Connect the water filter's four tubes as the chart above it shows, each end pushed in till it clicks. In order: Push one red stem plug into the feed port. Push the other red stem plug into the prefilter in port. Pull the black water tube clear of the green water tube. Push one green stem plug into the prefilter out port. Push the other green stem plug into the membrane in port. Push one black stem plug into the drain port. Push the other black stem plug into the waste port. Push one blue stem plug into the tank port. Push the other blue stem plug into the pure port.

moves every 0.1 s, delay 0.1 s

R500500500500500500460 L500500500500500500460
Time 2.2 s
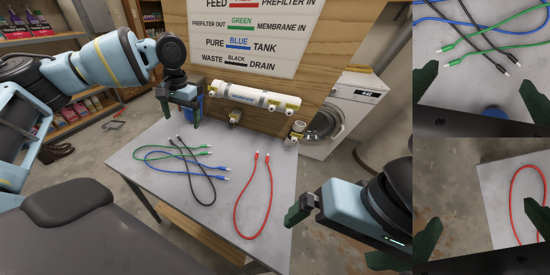C543 R553573263500600501410500543110e622529232 L477573347500600499410500543110e407530319 E527543

R502500501501505500460 L498499498500500500460
R506500503503514501460 L495497494500500500460
R509499504505523502460 L491495489500500500460
R512498505506529502460 L488494486500500500460
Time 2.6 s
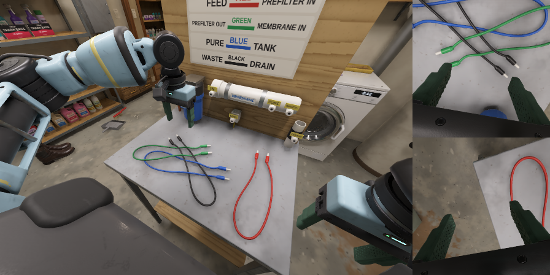C543 R554573264499600504417497556067e623529230 L476572345500600499410500543070e406530318 E527543

R514498506506533502468 L487494485500500500465
R516499507507537502500e509496481 L487494485
R517499507508539502500e506495483 L487493485
R517498507508540503500e506497484 L487493485
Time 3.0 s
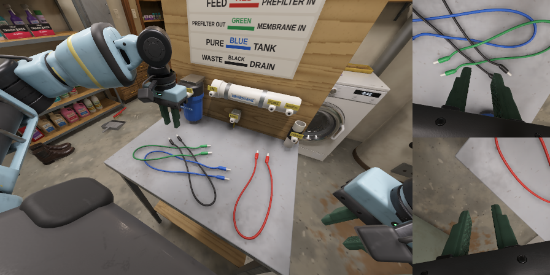C543 R561573267500599514456487589028e627528223 L470570338500600500410500543028e400530315 E527543

R517498507508539504500e506500485 L487494485
R517498507508538504500e505498486 L487494485
R517498506509538505500 L487494484
R518498507509539507500 L487493484
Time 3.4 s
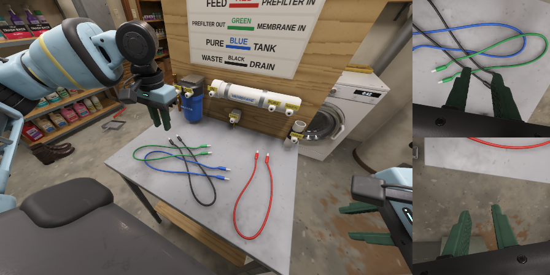C543 R568572271505597525513475596028e629527217 L465567331500600500410500543028e394530312 E527543

R517498507510538508500 L489494487
R517498507510538509500 L492496491
R517498507511538510500 L495498494
R517498507511537510500e504502486 L498499497
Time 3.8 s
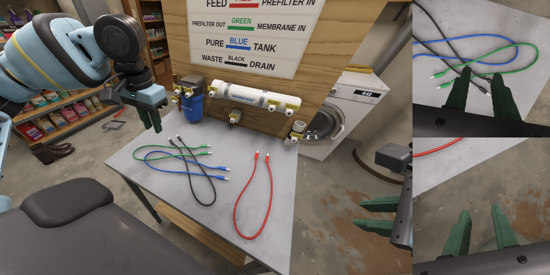C543 R575571274509593534567468568028e632529211 L461564326500600500410500543028e389530309 E527543

R518498507512536511500
R518498507513535512500
R517498506513536512500
R517498506513535512500
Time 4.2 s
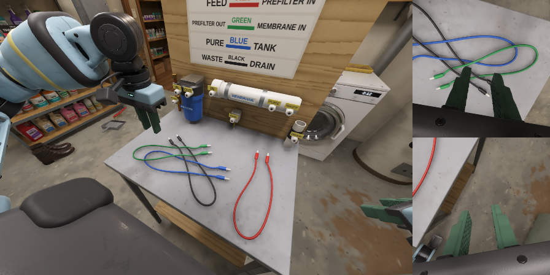C543 R583570277514588545596476517028e634531204 L460564325500600499410500543028e389530308 E527543

R516498506513533511500
R515498505511529510500e500500495
R512498504508523508500e500499498
R509499503506517506500
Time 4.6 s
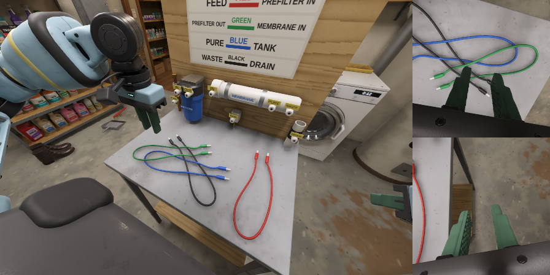C543 R590569280522583551595494468028e635533201 L460564326500600499410500543028e389530308 E527543

R505500502504510504500
R502500500502504501500
hold
hold
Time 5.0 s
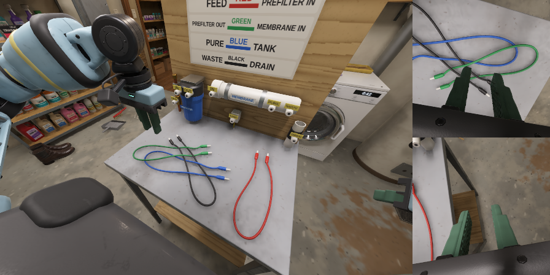C543 R591569280525582552590500456028e635534201 L460565326500600499410500543028e389530308 E527543

hold
L500500501
L501500502501500499500
L503500504502500498500
L506501506503499497500
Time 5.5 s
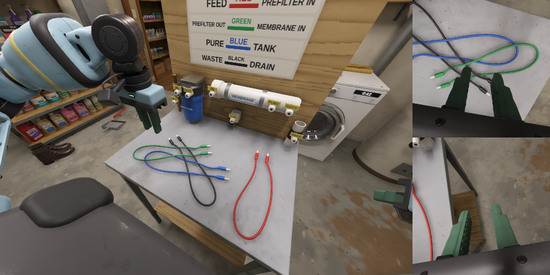C543 R591569280525582552590500456028e635534201 L461565326501600500410501543028e388530308 E527543

L509501508505499496500
L511501511507499495500
L512501514508500494500
L514500517509500493500
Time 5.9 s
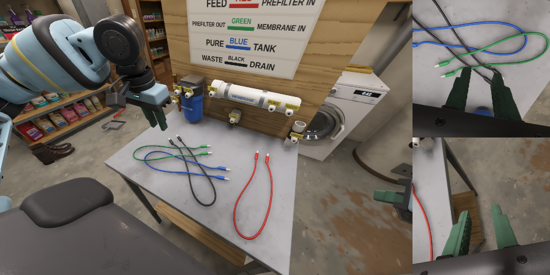C543 R591569280525582552590500456028e635534201 L465565331507599509409503542028e389531308 E527543

L517499519510500492500
L519497520512500491500
L521495522513501489500
L523492524515502488500
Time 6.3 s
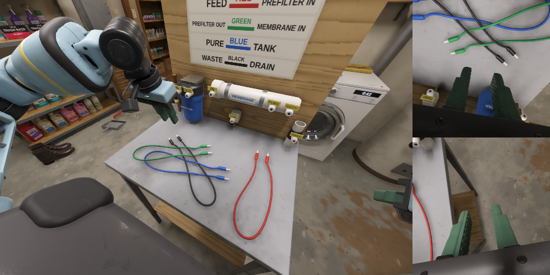C543 R591569280525582552590500456028e635534201 L472564339519595525410507543028e389532309 E527543

L523489524516502488500
L525485524517503487500
L527481524519504486500
L528477522520506486500
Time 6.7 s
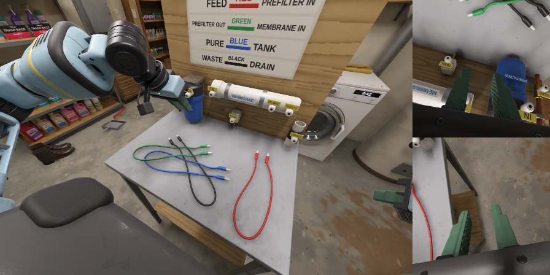C543 R591569280525582552590500456028e635534201 L482559350536581546413511548028e390534310 E527543

L529473519521508486500
L529469515522509485500
L528466510523510485500e498503499
L528463504524512486500
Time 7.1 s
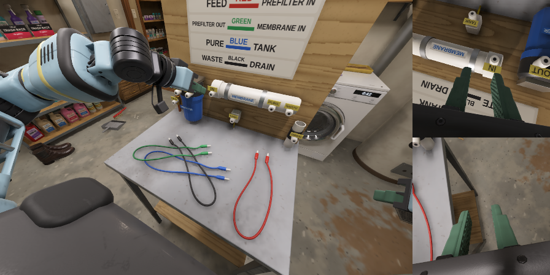C543 R591569280525582552590500456028e635534201 L495547358557554562422510562028e390536310 E527543

L528461497525514487500
L527462489526515488500
L525463482527517489500
L523464474527519490500e500505500
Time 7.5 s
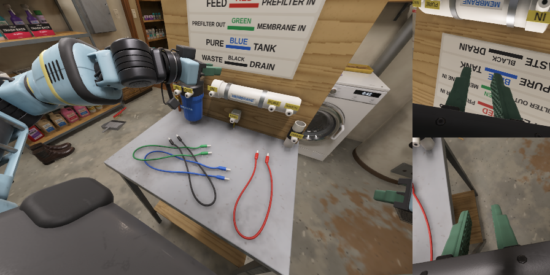C543 R591569280525582552590500456028e635534201 L507530356577517562438495578028e391538311 E527543

L520469466527520491500e498505499
L518475458528521493500e500506500
L515483452528521495500e499508500
L512491448529522498500
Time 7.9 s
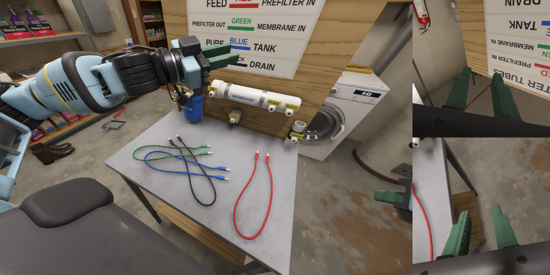C543 R591569280525582552590500456028e635534201 L516518341592487536462465586028e391540311 E527543

L508499446529523500500
L505509444528523502500
L501517445528523504500e501508501
L498526447529522506500e501508501
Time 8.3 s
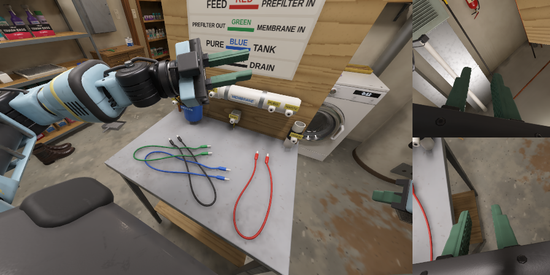C543 R592570280525582552590500456028e635534201 L520519317598482496490430571028e391543311 E527543

L495535452529521508500e503509502
L492538458529520509500e503507502
L491542467527518511500e505505503
L490542474528516512500e507503504
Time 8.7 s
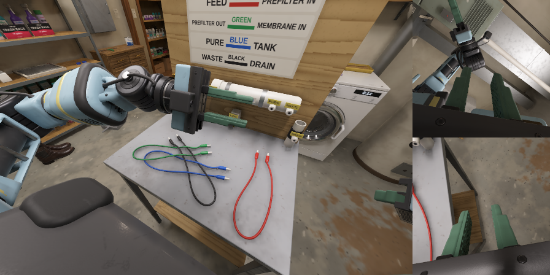C543 R591569280525582552590500456028e635534201 L518533297593505463518408534028e391546312 E527543

L490544483527514514500e508502505
L489542493527511514500e509501505
L489540502527509514500e508500505
L489538509526506514500e510501505
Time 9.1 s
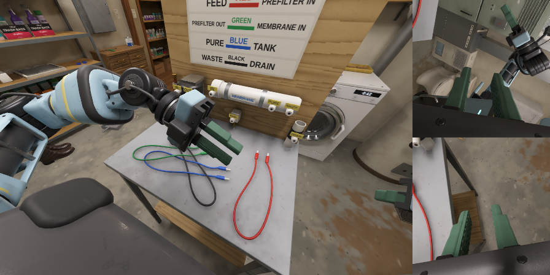C543 R591569280525582552590500456028e635534201 L513552291580541455541409490028e394547313 E527543

L489533516525504514500e510500505
L489530521524502514500e510501505
L490525526524500513500e510500505
L489521530523498513500e507498504
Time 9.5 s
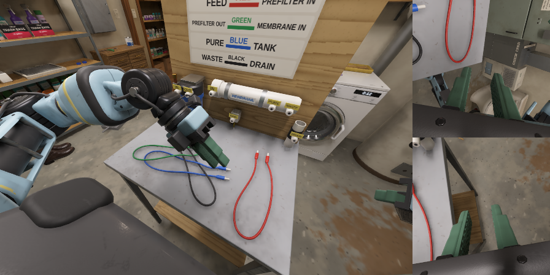C543 R591569280525582552590500456028e635534201 L508566298565571472557430457028e398548315 E527543

L489515532522496512500e508499504
L489510533521495511500e508501504
L490507532519494510500e507502504
L490503530518493508500e507500503
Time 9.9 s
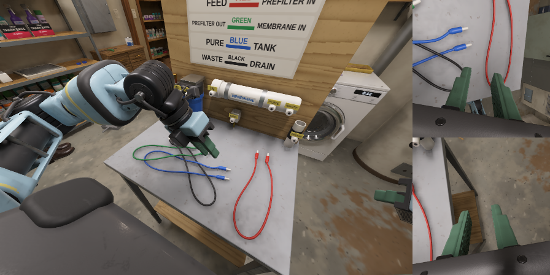C543 R591569280525582552590500456028e635534201 L503572312551586500571458443028e401548317 E527543

L490500530517493508500e506499503
L490497527515493507500e506500503
L491496525514493506500e505499502
L491495522512493505500e504501502
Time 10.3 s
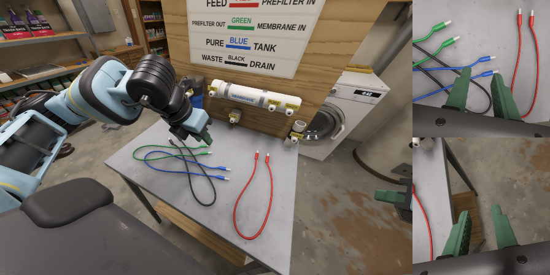C543 R591569280525582552590500456028e635534201 L498572324540588526580481443028e404548318 E527543

L492493520511493504500e504500502
L493495517509494503500e504502502
L494494514508494502500e503499501
L494495511507495502500e503500501
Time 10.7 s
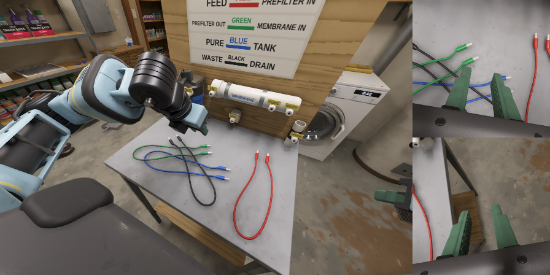C543 R591569280525582552590500456028e635534201 L495570333531585543586494450028e405548319 E527543

L495495509506496502500e502500501
L496497506504497501500e501501500
L498497504
L499499502501499501500
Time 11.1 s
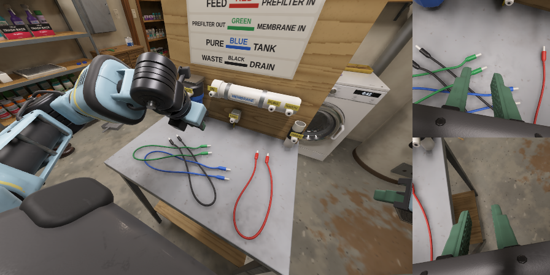C543 R591569280525582552590500456028e635534201 L493568336527582551589499454028e406549320 E527543

hold
L500500500500500500500
L500500500
hold
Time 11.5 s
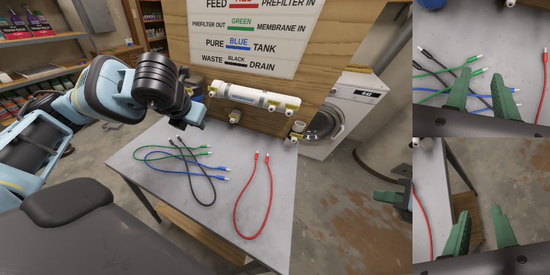C543 R591569280525582552590500456028e635534201 L493568337526582551589500455028e407549320 E527543

L506501500
L516502500
L526504501501499500500
L535506501
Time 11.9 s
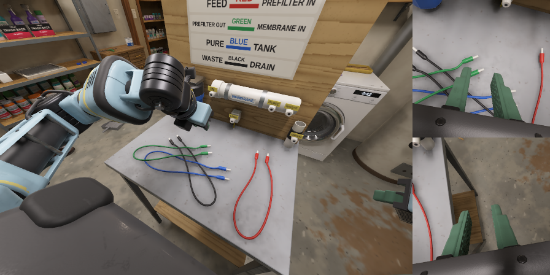C543 R591569280525582552590500456028e635534201 L497569337526582551589500455028e410549321 E527543

L541507501501499499500
L544507501501498499500
L546508501
L547508502501499500500
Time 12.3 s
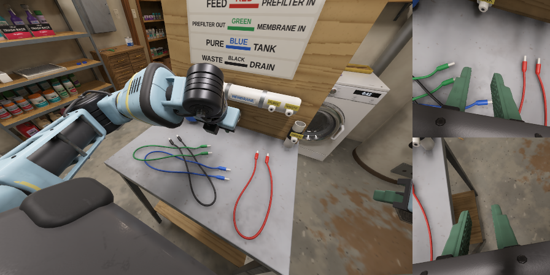C543 R591569280525582552590500456028e635534201 L515572338525581553590500457028e428551325 E527543

L547508502501498499500
L547508501e544499497
L545511501501499499500e541499495
L544515501501499499500
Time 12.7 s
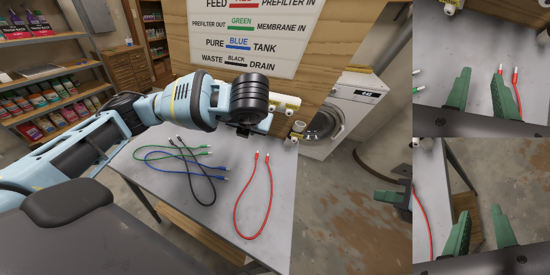C543 R591569280525582552590500456028e635534201 L536575339524581554591500459028e448551326 E527543

L537524501501499499500
L526535501
L515539501
L506537501
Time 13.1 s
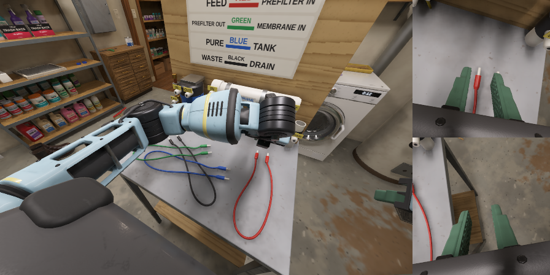C543 R591569280525582552590500456028e635534201 L550587340523580555592500460028e461555323 E527543

L501531500
L499524500
L500515500
L500507500
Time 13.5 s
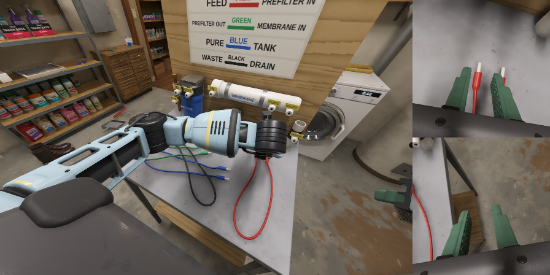C543 R591569280525582552590500456028e635534201 L550600340524580555592500460028e462562321 E527543

hold
hold
hold
L499506500499499500491
L499513501
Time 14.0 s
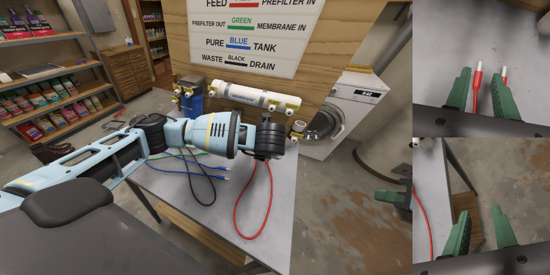C543 R591569280525582552590500456028e635534201 L551601340524580555592500460027e462563321 E527543

L499517501
L499516500500499501500
L500513500
L501508500500500500500
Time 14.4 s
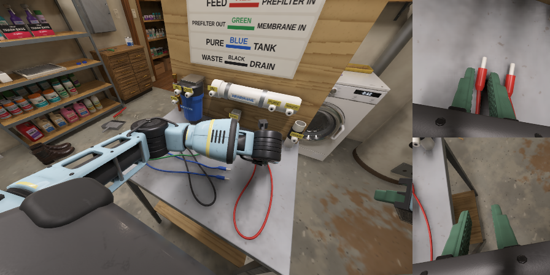C543 R591569280525582552590500456028e635534201 L550608340522581555592500462019e461566320 E527543

L500504500
L499502500
hold
L500501500500500500481
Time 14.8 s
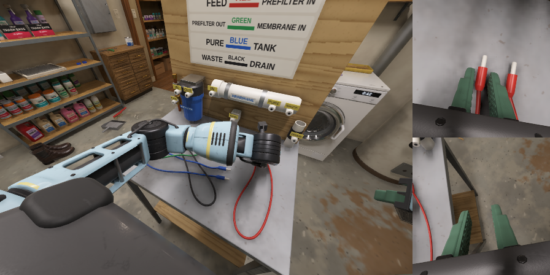C543 R591569280525582552590500456028e635534201 L550609340523580555592500462019e461567320 E527543

hold
hold
hold
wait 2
L498492499499500500500
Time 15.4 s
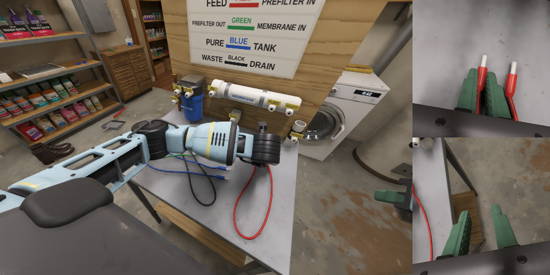C543 R591569280525582552590500456028e635534201 L550609340523580555592500462011e461568320 E527543

L495482498498501501500
L489473498
R499500502 L482470497499501501500e486484508
R494501510 L471472499e475484510
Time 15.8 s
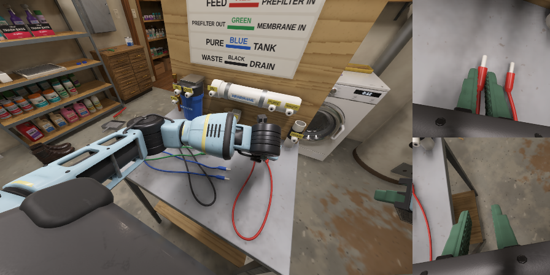C543 R591569280525582552590500456028e635534201 L547601339523581553592500461011e459564321 E527543

R489503520501500500500 L462476501
R484505529502499499500 L456479501
R481506535e490498540 L456480501
R479506540502499499500e486498543 L456481501
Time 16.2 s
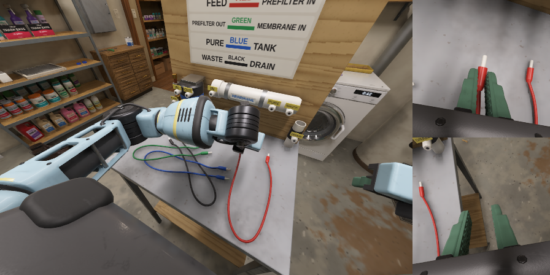C543 R586570290525581553590500457028e633534210 L530590339523582553592500460011e446559325 E527543

R478506544503499498500e482499545 L455481501
R476506544503498498500 L455481501
R476506543503498499500 L456481501
R477507544503499499500 L462484500
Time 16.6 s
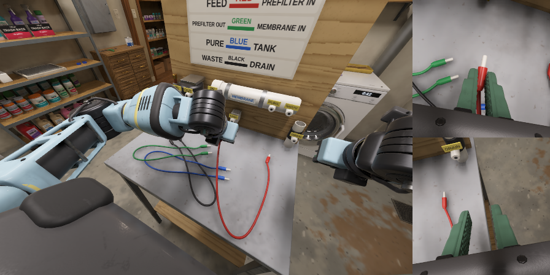C543 R576574308526578557591500459028e625534230 L511582338523582553592500460011e427555325 E527543

R477507544503499499500 L469487500
R477510543503498499500 L477490501
R478515541503498499500e475506529 L484493501
R482525534502499499500 L492496500e491495498
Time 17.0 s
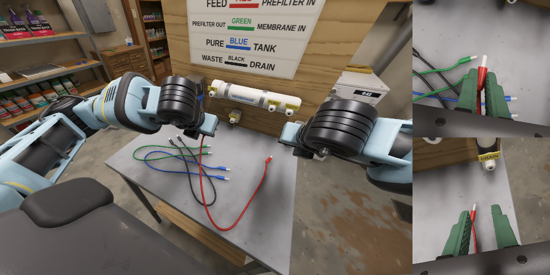C543 R565578327526576560592500461028e613537245 L498576338523582553592500460011e413552322 E527543

R487533526502499499500 L497498500
R494536515
R498537505
R500529500
